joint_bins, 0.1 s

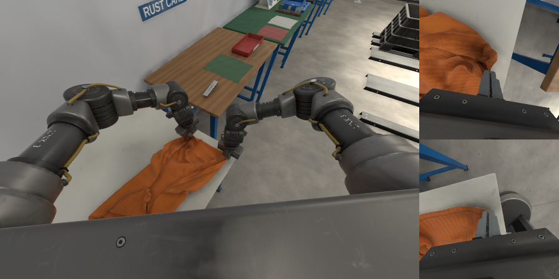R joints 74 17 -112 98 -66 -18 29, 435 -130 42, 0 0 -100, -63 -78 0, 3. L joints 76 8 -99 78 -70 -21 25, 559 55 97, 18 -5 -98, 72 -68 17, 2. Torso joints 851. Base. Head -5 58. Camera 119 -6 733, 53 -5 -85, -9 -100 0

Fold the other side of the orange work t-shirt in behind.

128 128 128 128 128 128 128 9 129 130 128 132 124 127 132 3 128 128 128 128 128 128
